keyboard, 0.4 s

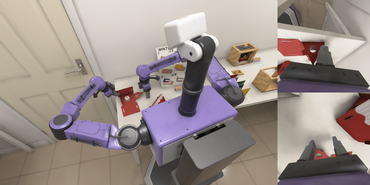R -29 788 695, 3 100 -1, 28 -2 -96, 56. L -249 772 695, 35 89 30, -28 -21 94, 1. Base. Camera 829, -8 74 67, 99 11 0

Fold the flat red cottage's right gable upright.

R> a19 r27 s6 L> x1
